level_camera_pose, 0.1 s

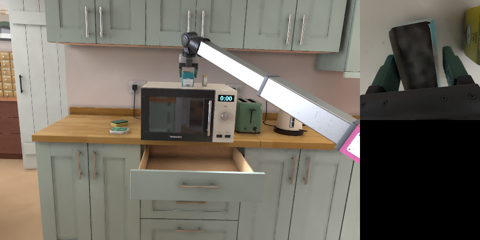R 45 78 1460, -1 94 34, 100 0 2, 67. Camera 1284, 1 22 98, 100 -3 0
R511519615499594534600500502067

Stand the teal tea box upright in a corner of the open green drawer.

R511521616499594534600500502067
